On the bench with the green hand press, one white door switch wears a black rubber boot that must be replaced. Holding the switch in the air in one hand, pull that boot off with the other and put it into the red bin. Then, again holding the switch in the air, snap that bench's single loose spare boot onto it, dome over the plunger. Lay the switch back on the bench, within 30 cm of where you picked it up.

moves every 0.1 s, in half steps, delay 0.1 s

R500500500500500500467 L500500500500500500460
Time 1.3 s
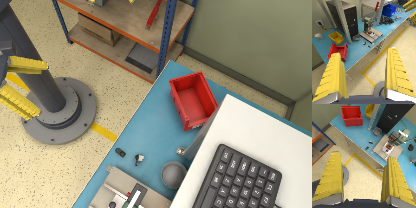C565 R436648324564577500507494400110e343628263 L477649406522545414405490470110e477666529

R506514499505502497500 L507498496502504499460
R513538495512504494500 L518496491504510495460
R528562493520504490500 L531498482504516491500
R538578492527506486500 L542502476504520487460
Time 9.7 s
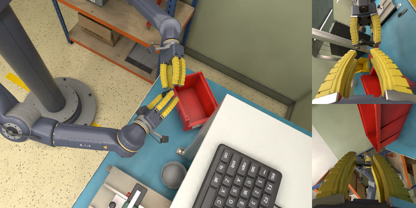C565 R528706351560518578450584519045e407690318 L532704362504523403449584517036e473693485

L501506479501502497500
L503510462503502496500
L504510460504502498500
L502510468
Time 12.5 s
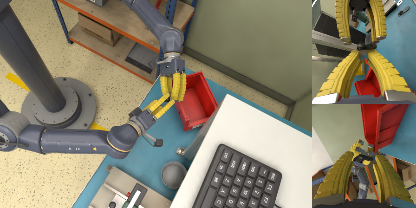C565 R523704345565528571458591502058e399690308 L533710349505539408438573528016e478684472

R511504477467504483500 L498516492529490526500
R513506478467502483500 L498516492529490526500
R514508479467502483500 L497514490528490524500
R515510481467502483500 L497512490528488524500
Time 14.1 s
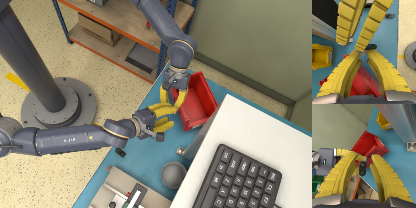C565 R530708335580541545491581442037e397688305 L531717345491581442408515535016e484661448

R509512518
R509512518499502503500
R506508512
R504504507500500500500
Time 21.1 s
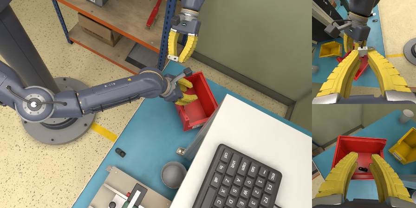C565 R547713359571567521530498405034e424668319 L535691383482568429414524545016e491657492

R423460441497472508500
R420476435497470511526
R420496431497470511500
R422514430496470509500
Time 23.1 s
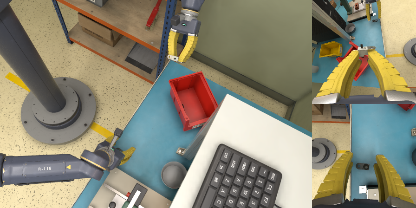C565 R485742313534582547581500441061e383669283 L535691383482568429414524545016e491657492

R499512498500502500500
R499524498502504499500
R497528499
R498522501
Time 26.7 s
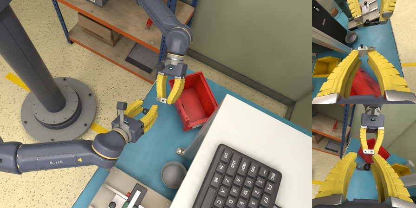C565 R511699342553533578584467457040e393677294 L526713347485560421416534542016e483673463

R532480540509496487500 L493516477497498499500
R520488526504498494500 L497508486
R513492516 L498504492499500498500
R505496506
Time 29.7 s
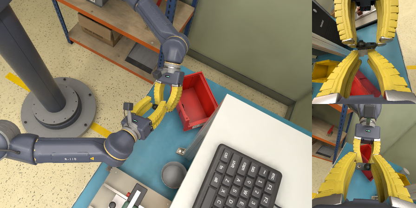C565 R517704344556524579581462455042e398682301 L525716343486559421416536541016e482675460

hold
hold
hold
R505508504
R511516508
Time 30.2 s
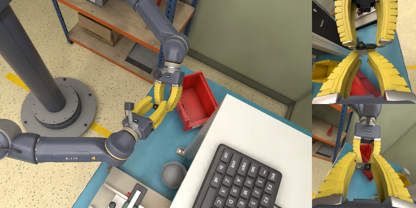C565 R517705344556524579581462455042e398683301 L525716343486559421416536541016e482675460

R515520512
R516522514
R517526516
R517528516
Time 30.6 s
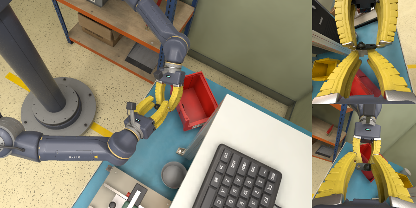C565 R519706345556524579581462455043e400683303 L526717345487560421416536541017e482675460

R514526511
R510520506497500499500
hold
hold
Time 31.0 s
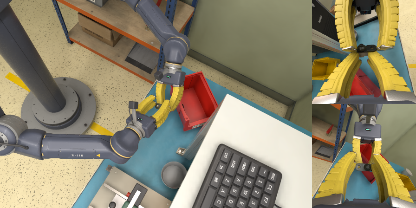C565 R520708347556524579581462455043e402683305 L527718345488560421416536540017e481675460

R499506498
R491496491
R486488487
R486484487
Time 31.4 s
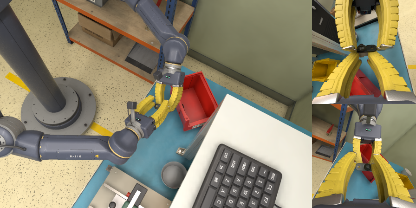C565 R519706346556524579581462455043e400683303 L525717344487560421416536541017e481675459

R491488491
hold
hold
hold
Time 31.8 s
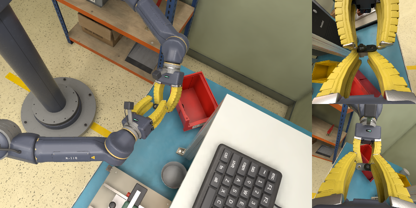C565 R517704344556524579581462455039e398682301 L524716343486559421416536541017e482675460

R499500498500500500519
R499498503
R486480494 L499500498
R471460483 L495500496501502497500
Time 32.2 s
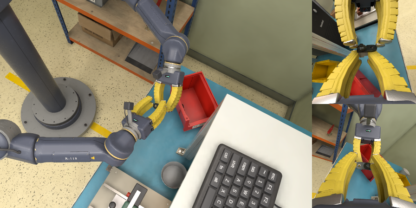C565 R517704344556524579581462455039e397682300 L525716343486559421416536541017e482675460

R463452472 L495504498505506493500
R464456469 L496512502512510487500
R474472471 L497518508518514482500
R484488477 L496520509522516477500
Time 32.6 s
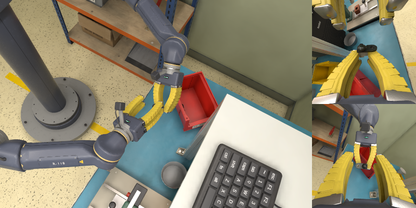C565 R509694338556525579580461455058e389679292 L524717343486564425421539548017e483672458

R491502482500498500500 L497522511523518475500
R494508483 L499522512523518475500
R496508484 L501520511524518477500
R496506488 L501522511524518477500
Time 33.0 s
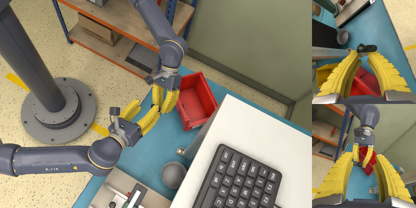C565 R507694335556525579581461456058e388678291 L523721345490576436434543562017e484667456

R497504490 L503522510524518477500
R496500493 L502522513524518477500
R497498495 L504522512523518475500
L505526511523518475500
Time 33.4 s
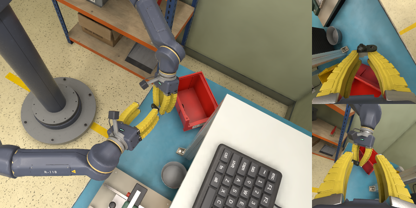C565 R506695332555525579581461456058e387678291 L524727348498589454454540579016e485661451

L505526511524518477500
L505528511524518477500e492492471
L507530510523518475500
L505534509523518475500
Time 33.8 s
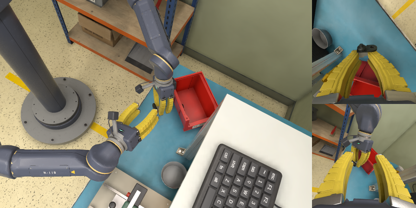C565 R506695332555525579581461456058e387678291 L525733350510595469472533590016e484659445

L505534509524518477500
L505536509524518477500
L504536507520516478500
L503534505516512483500
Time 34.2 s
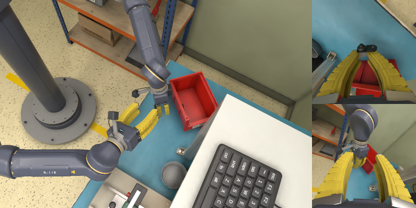C565 R506695332555525579581461456058e387678291 L526740352522596482488521597016e482658440

L503530505510508488500
L502526504
L499516503502500499500
hold
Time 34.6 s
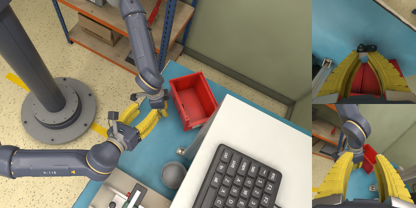C565 R506695332555525579581461456058e387678291 L527747353529595488496514599016e479661436

hold
hold
L500506500
L500512500
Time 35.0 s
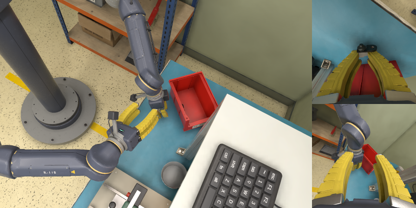C565 R506695332555525579581461456058e387678291 L526747353530595488496514599017e479661435

L500514500
L500512500500500500516
hold
hold
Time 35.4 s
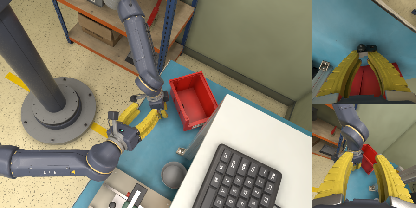C565 R506695332555525579581461456058e387678291 L527749353529595488496514599017e478662434

hold
L500504500
hold
hold
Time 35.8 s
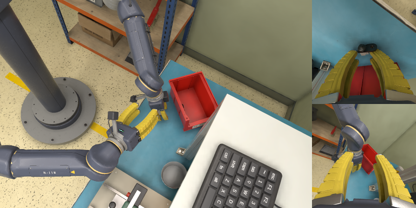C565 R506695332555525579581461456058e387678291 L527749353529595488496514599033e478662434

hold
L498488501500502500516
L497468499
L496440497
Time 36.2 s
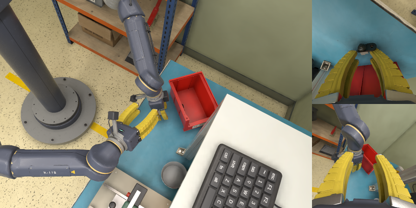C565 R506695332555525579581461456058e388678291 L526746353529595488496514599037e479660435

L494420501
L495412503
L493414504e524448521
L493428504
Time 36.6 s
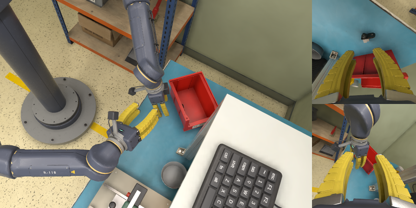C565 R506695332555525579581461456058e387678291 L525730353530595488497514599050e484651439

L495444503
L498470501
L497490499
L500500500
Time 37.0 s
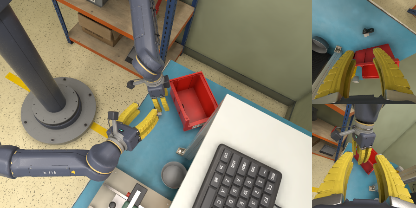C565 R506695332555525579581461456058e387678291 L524721354529595488497514599050e487643442

hold
hold
hold
hold
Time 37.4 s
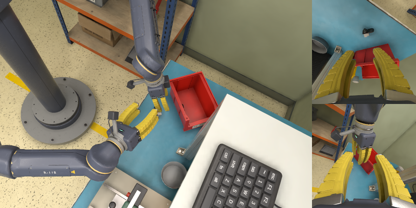C565 R506695332555525579581461456058e387678291 L524721354529595488496514599050e487643442

hold
hold
hold
hold
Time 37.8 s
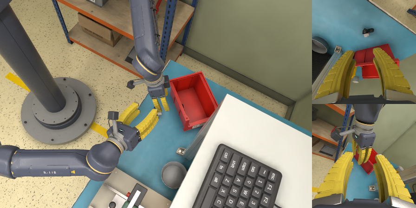C565 R506695332555525579581461456058e387678291 L524721353529595488496514599050e487643442

done
